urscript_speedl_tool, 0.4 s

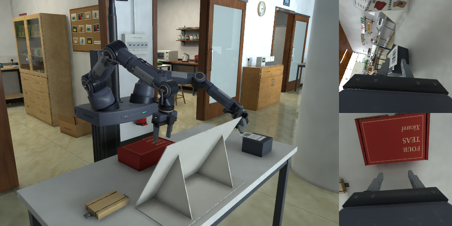R -29 402 1081, -12 99 11, 68 0 74, 70. L 408 450 1351, -5 26 -97, -27 93 26, 32. Base. Camera 538, 0 26 97, 100 -1 0

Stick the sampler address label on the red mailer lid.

speedl(in_tool([0.000, 0.000, 0.000, 0.00, 0.00, 0.00]), a=5) # right
rq_move(92) # right
speedl(in_tool([0.000, -0.001, 0.083, 0.00, 0.00, 0.00]), a=5) # left
rq_move(181) # left
set_base([0.000, 0.000, 0.000])
